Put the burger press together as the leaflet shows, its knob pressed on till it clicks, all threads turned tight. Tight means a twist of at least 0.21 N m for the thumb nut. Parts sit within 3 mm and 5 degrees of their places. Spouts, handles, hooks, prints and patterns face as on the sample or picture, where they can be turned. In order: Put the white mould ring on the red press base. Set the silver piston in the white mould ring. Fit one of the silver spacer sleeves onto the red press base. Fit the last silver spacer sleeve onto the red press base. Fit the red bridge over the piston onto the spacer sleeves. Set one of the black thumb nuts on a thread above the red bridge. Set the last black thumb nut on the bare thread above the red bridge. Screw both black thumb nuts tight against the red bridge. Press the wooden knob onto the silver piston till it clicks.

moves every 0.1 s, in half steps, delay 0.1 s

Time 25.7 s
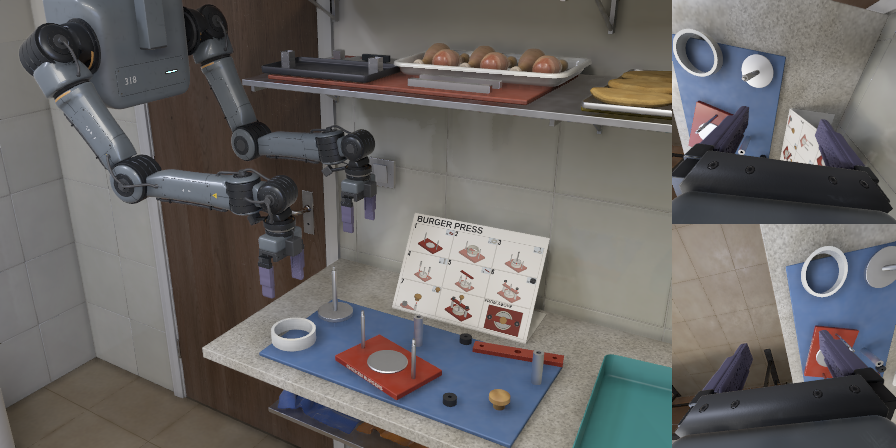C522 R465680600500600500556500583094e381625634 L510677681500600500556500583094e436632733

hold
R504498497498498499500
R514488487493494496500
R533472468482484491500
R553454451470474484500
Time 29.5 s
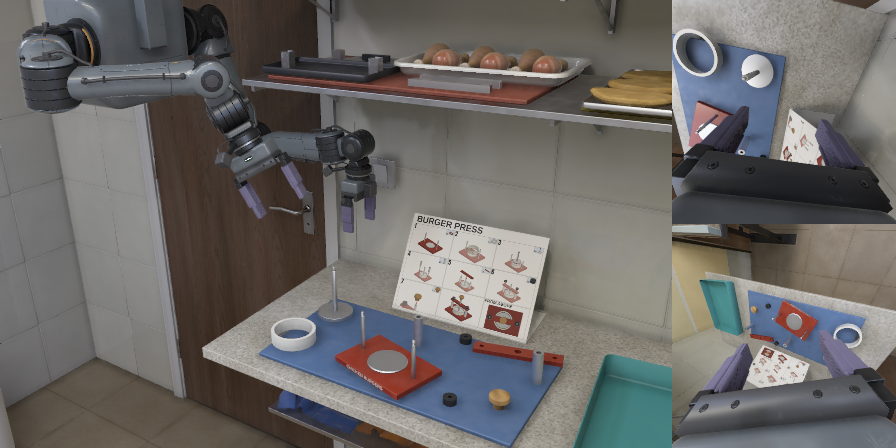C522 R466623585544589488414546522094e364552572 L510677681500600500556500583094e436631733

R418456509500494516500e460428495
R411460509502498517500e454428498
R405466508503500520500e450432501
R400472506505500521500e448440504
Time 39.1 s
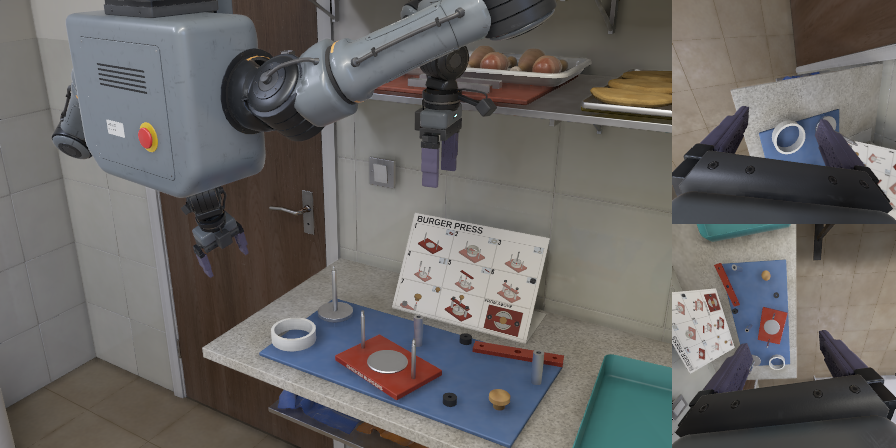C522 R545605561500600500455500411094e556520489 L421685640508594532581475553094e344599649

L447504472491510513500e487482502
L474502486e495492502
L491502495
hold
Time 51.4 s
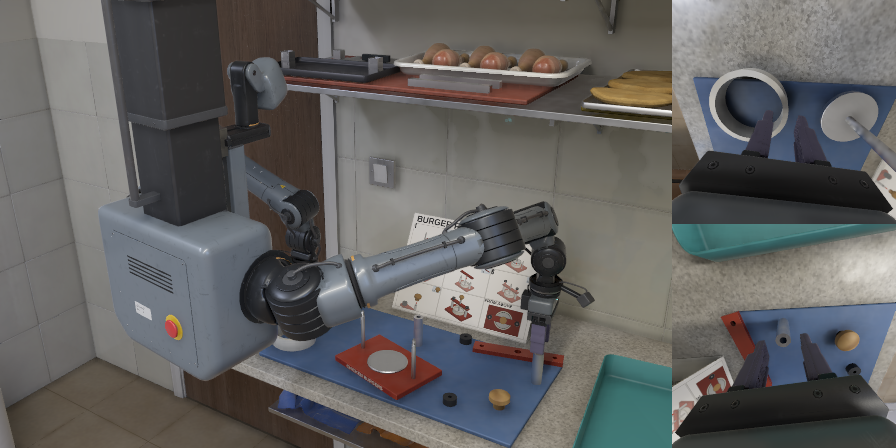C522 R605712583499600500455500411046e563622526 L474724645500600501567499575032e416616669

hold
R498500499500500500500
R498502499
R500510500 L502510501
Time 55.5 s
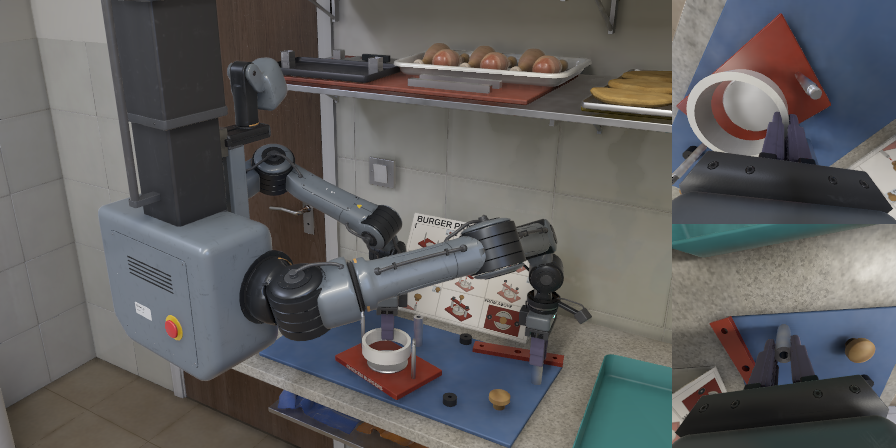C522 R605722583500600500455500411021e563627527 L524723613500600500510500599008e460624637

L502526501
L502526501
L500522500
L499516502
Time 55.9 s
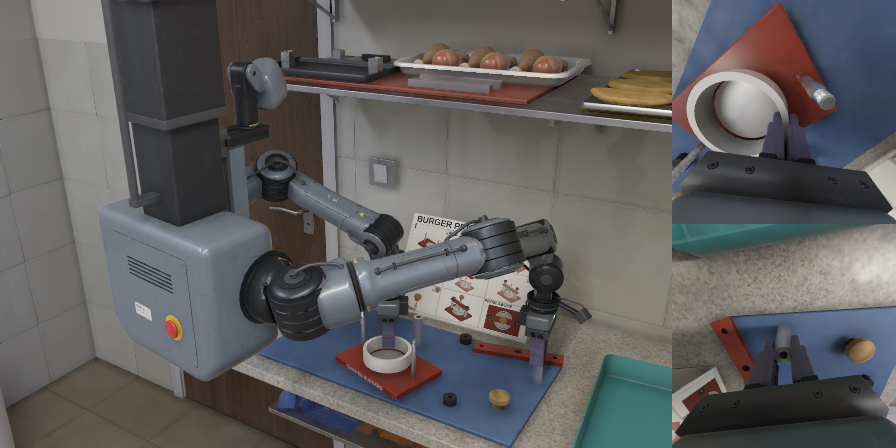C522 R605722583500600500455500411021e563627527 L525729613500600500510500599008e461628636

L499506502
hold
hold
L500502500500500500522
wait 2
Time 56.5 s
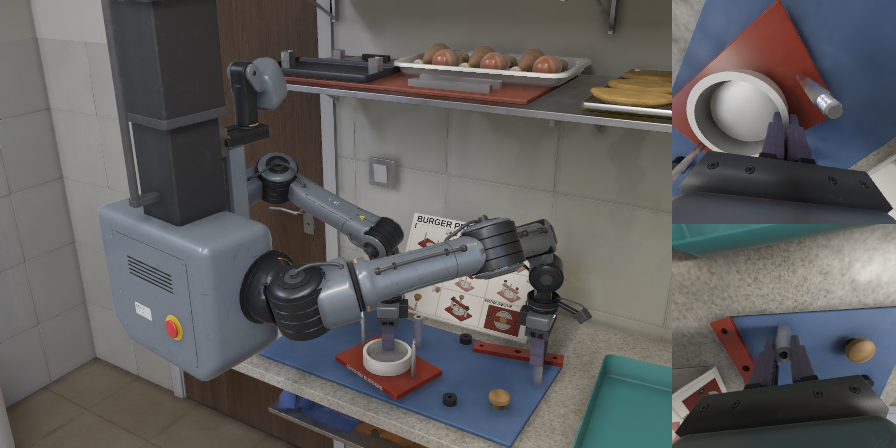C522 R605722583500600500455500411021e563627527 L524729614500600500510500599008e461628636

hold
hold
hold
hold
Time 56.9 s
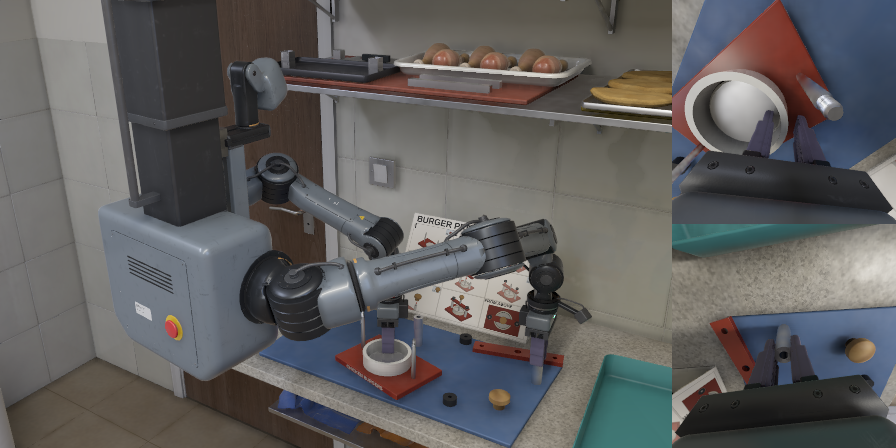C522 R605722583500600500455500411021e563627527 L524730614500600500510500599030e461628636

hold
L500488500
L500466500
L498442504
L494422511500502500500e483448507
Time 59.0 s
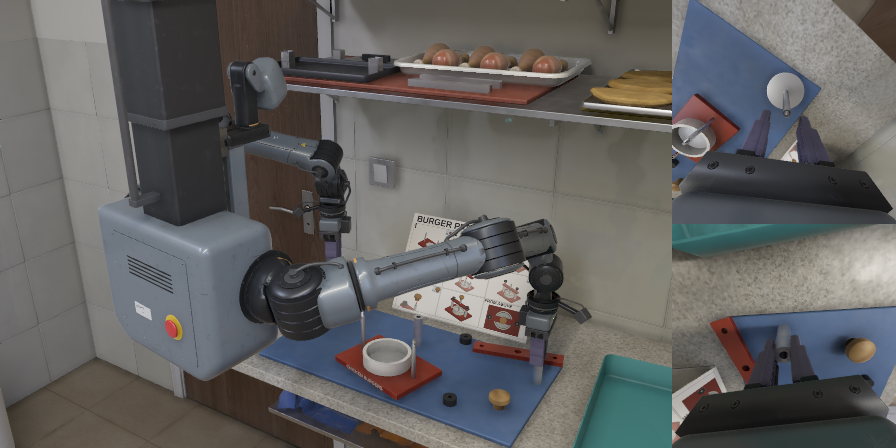C522 R605722583500600500455500411021e563627527 L492697667500600500520500598038e421605663

hold
hold
L501514503
L501530503
L502550501
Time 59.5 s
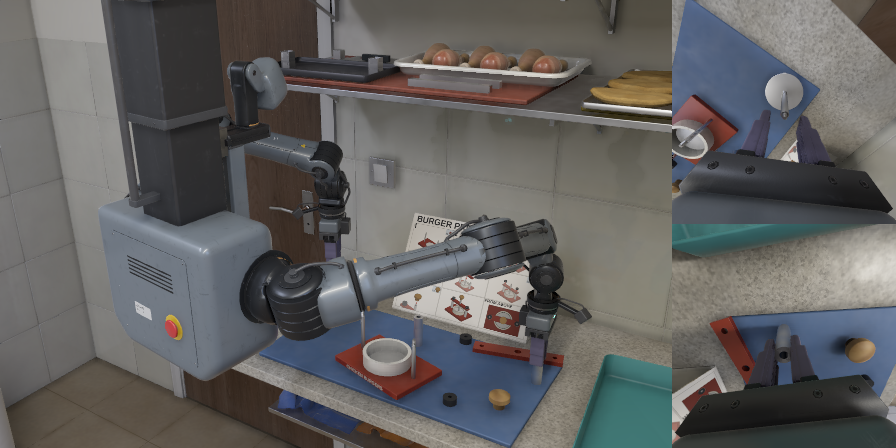C522 R605722583500600500455500411021e563627527 L492700667500600501520499598038e421607663

L502564501
L500568500e514532508
L500562500500502500462
L500546500
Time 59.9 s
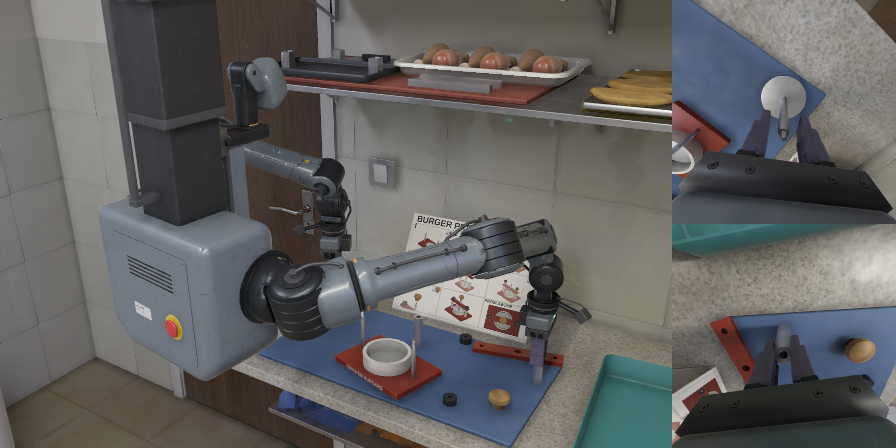C522 R605722583500600500455500411021e563627527 L492713667500600500520500598038e425614665

L500528500
L500512500
hold
hold
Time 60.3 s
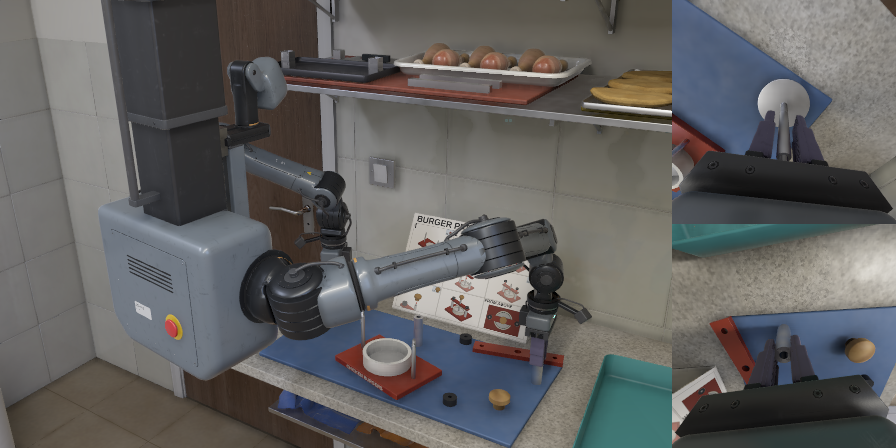C522 R605722583500600500455500411021e563627527 L492719667500600500521500598014e425617665

hold
hold
hold
L503486499
L507468495
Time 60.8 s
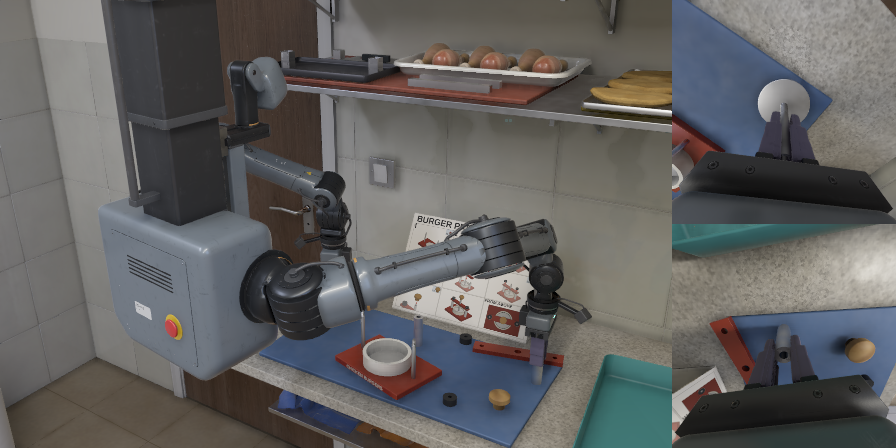C522 R605722583500600500455500411021e563627527 L492718667500600500521500598013e425616665

L521446482
L537432470
L554434458e539466464
L566442449e553472456
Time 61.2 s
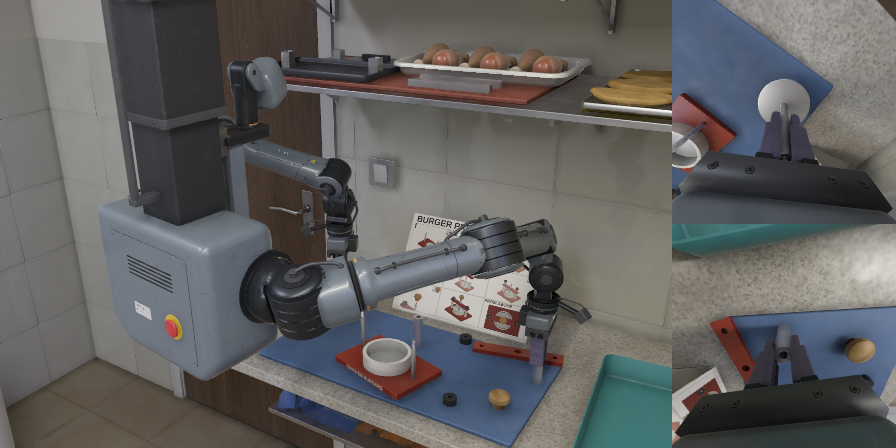C522 R605722583500600500455500411021e563627527 L500705661500600500521500598013e430610660

L574454442e560484450
L577462441e566490444
L575468436e566496440
L573474430e563498436
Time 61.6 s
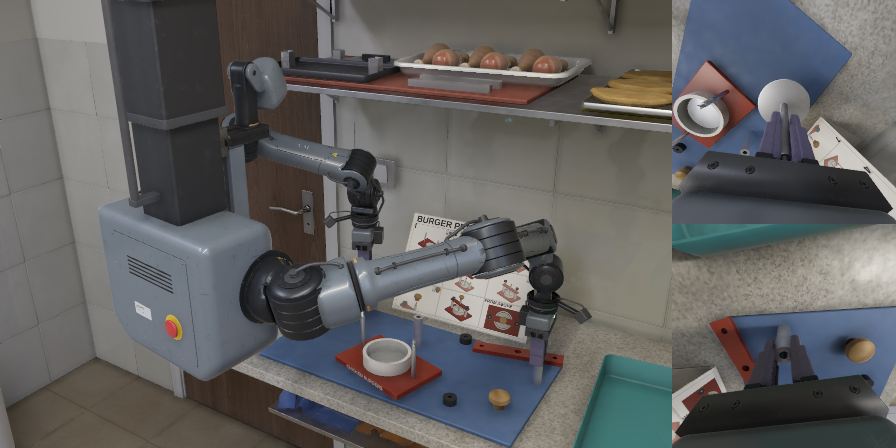C522 R605722583500600500455500411021e563627527 L516696648500600500521500598013e444607648

L566480422e559502436
L556484416e551502439
L539492410e539502448
L522498403e526500459
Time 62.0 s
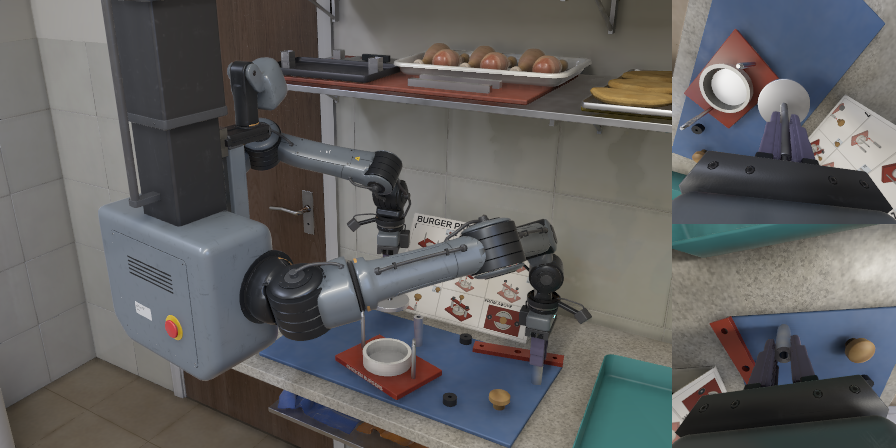C522 R605722583500600500455500411021e563627527 L529693629500600501521499598013e455608635

L502506399e515500476
L484512403e507504490
L472522413e503506499
L467530426e503512504
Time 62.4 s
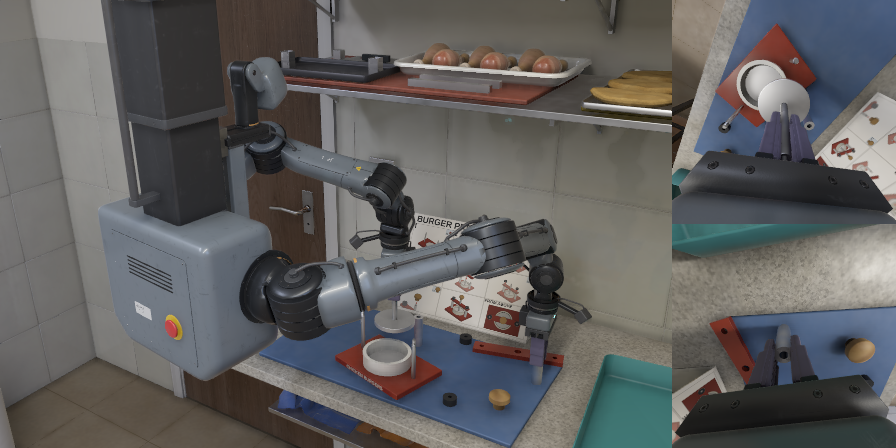C522 R605722583500600500455500411021e563627527 L526696608500600501521499598013e458609631

L476530451e504514505
L489526478e505514503
L497514494e502506501
hold
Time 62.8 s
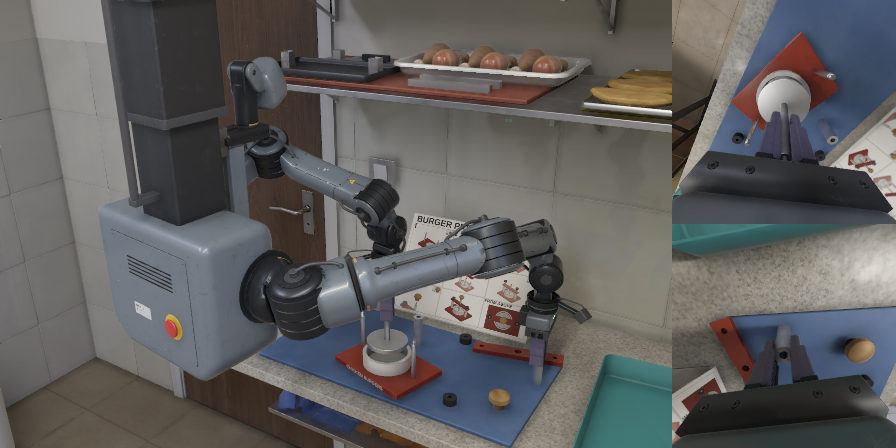C522 R605722583500600500455500411021e563627527 L523702600500600500521500598013e459612632

hold
hold
hold
L502508501
L502520501
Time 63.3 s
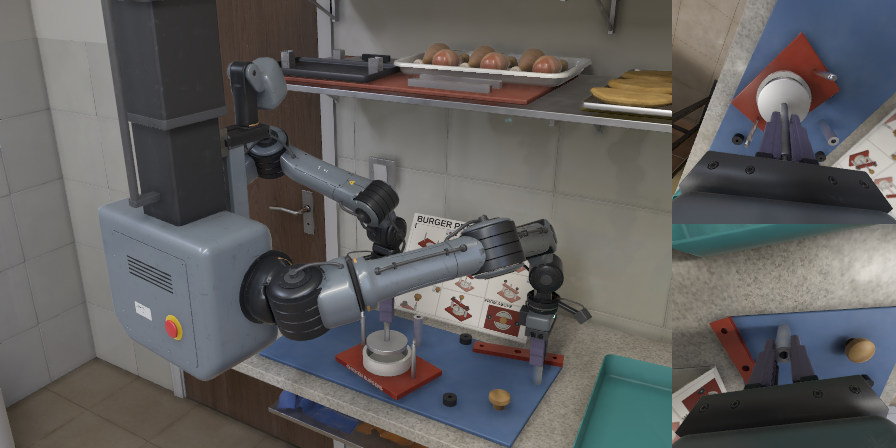C522 R605722583500600500455500411021e563627527 L523703601500600500521500598013e459612632

L500522500
L500522500
L500526500
L500530500
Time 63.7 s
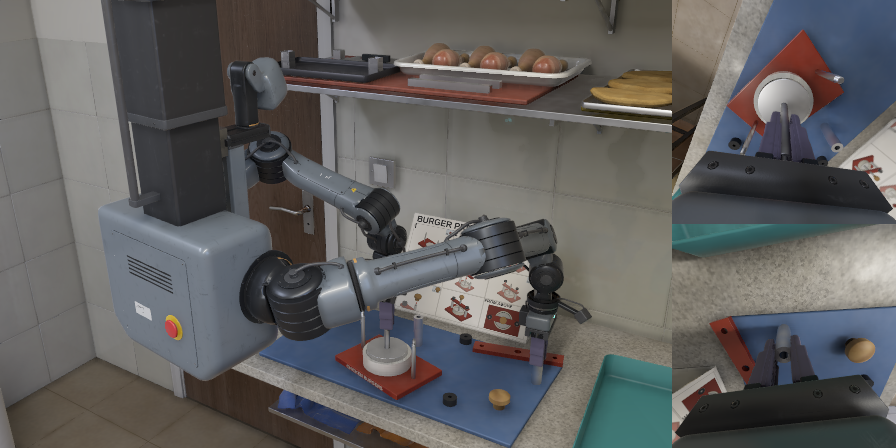C522 R605722583500600500455500411021e563627527 L523709601500600500521500598013e460615632

L500526500
L500516500
L500506500
hold
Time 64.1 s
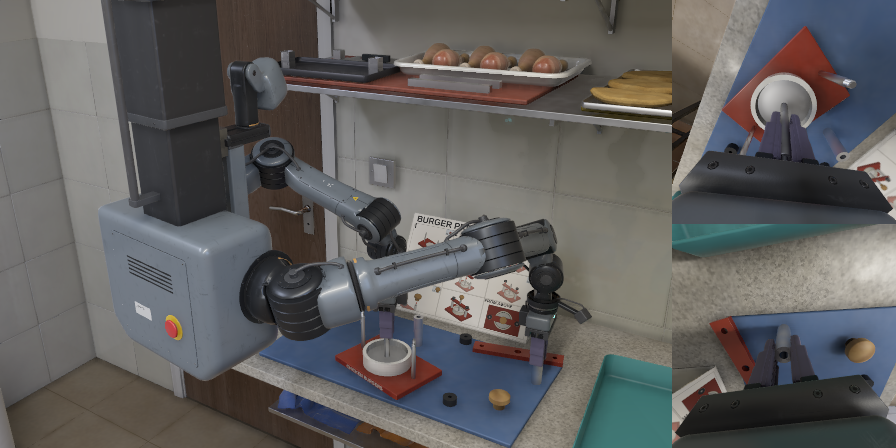C522 R605722583500600500455500411021e563627527 L523713601500600500521500598013e461618633

hold
L500500500500500500516
hold
hold
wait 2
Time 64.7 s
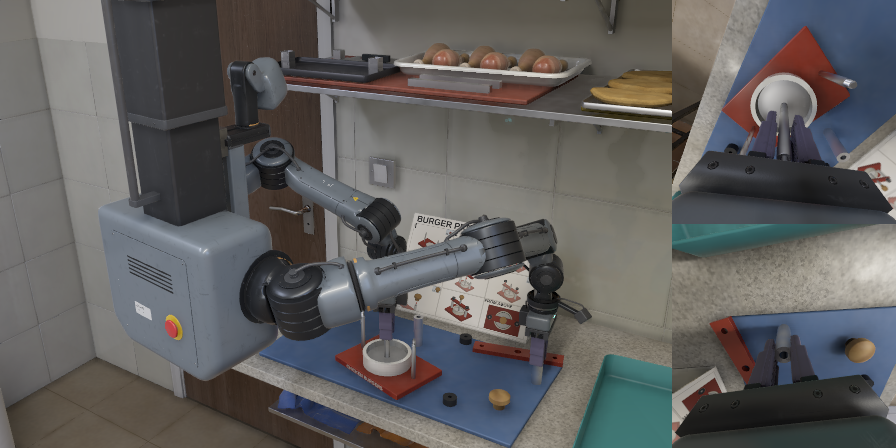C522 R605722583500600500455500411021e563627527 L523713601500600500521500598029e461618633

hold
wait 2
R497492501
R494480503 L502498501
R477464508 L502486501
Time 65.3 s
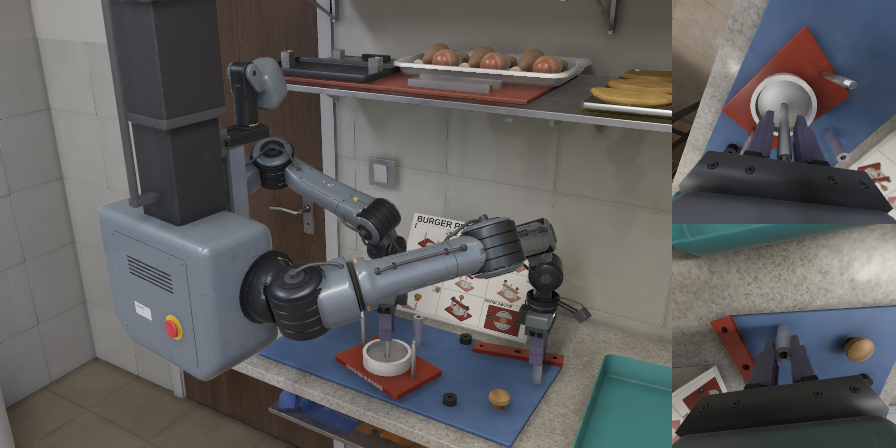C522 R605720584500600500455500411021e563626527 L523713601500600500521500598029e461618632

R452448518 L500466500
R431442524 L498442499
R417446528 L500418500e484448492
R411450532 L498416504500498500500e478432486
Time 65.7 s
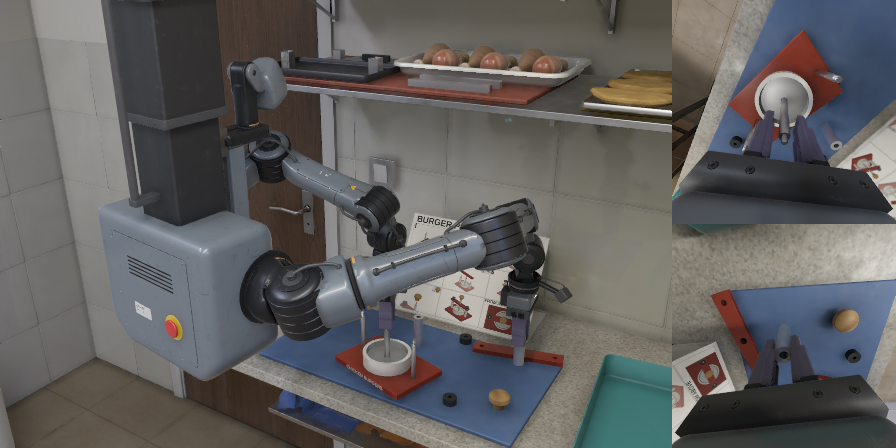C522 R591708588500600500455500411021e563619523 L523701601500600500521500598029e459611632

R407454534e490468506 L491430509499496502500e475440491
R407460534e484462512 L473450524499492502521e468462517
R405462533e483462518 L451468544500488500500e450466544
R405462533e479458523 L431480561500486500500e433464557
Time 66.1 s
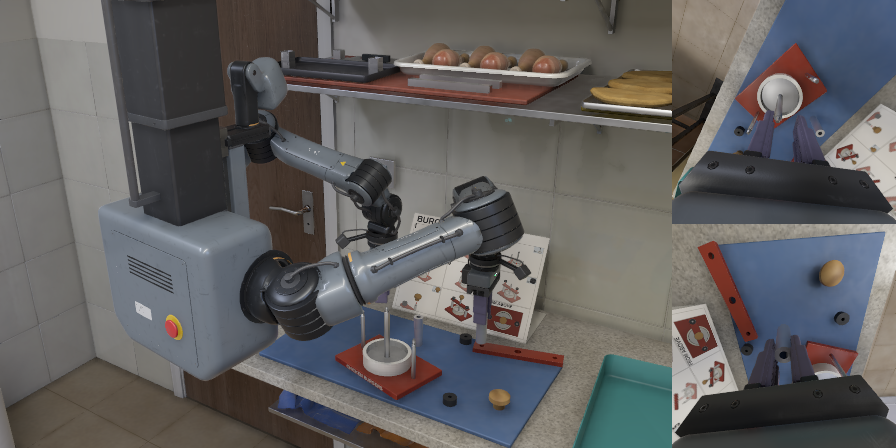C522 R570699596500600500455500411021e560611525 L517689606500600500515500599029e451600635

R404464535e476460528 L423490568500486500500e425474564
R403468534e477468531 L422498570500486500500e424488566
R403468534e472462535 L422502570499486502500e425496564
R404468535e469462538 L422504570499486502500e423500559
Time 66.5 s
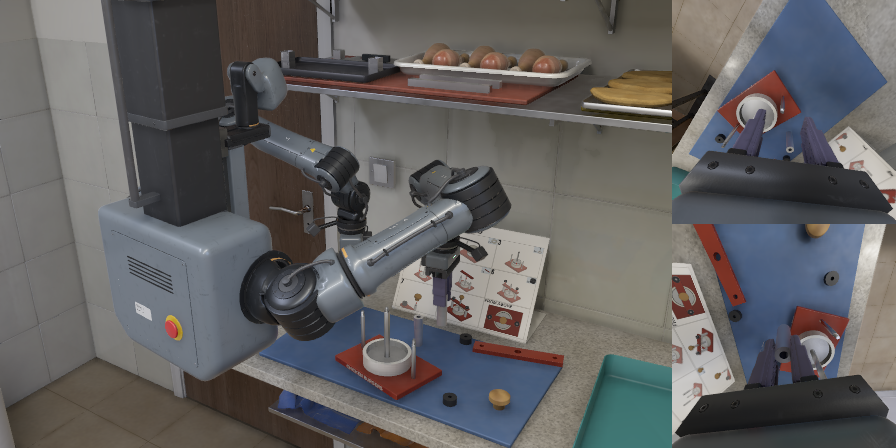C522 R548691603500600500455500411021e554603532 L500688621500600500504500600050e434596650

R405470533e469472540 L420506569500486500500e419504554
R403474534e469480545 L420510570500486500500e417506549
R403474534e466478547 L422512570500486500500e418508543
R404478535e455468546 L426516567502486501500e421512537
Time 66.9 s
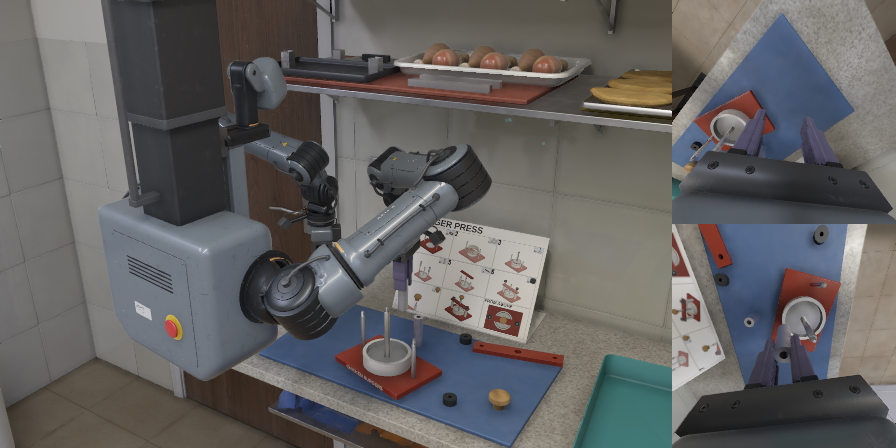C522 R527685611500600500455500411021e547597542 L482690637501600500493500600050e415598661

R408482533e452470547 L429520562501486503500e425516530
R425490526 L444520550499488502500
R449500518 L465520531500490500500
R475504509 L484516517500494500500
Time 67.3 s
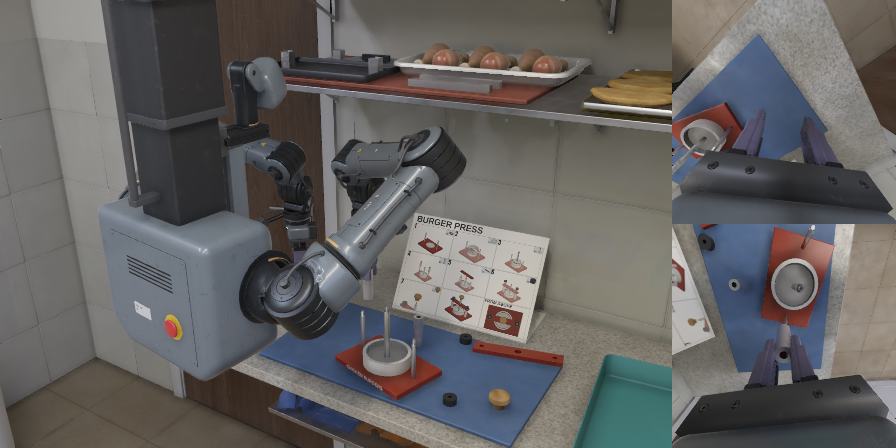C522 R510683617500600500455500411021e539593550 L470694648500600500484500599050e402602666

R492502502
hold
hold
hold
R501514498
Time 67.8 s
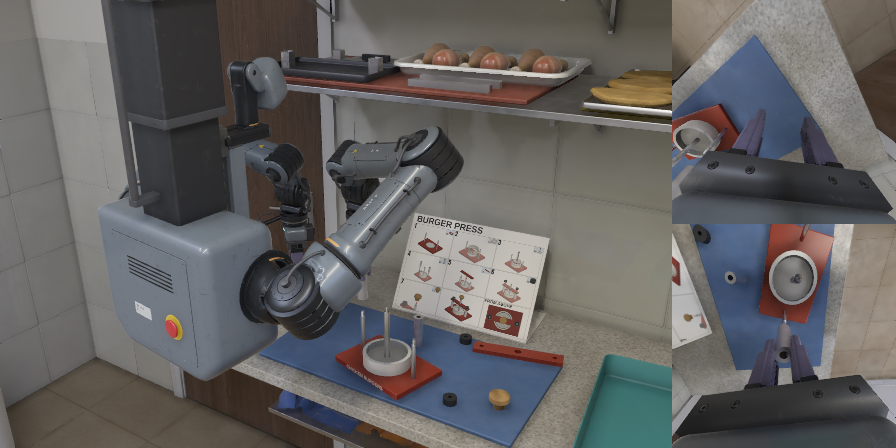C522 R509684617500600500455500411021e539593551 L469695648500600500483500599050e401602667

R501526498
R500534500
R500536500
R500534500
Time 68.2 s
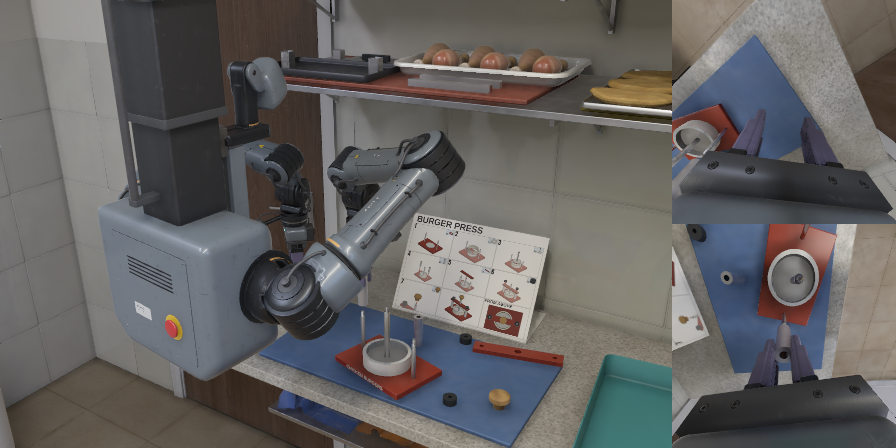C522 R509690617500600500455500411021e540597553 L469695648500600500483500599050e401602667

R500530500
R500542500e502516513
R500558500
R500566500
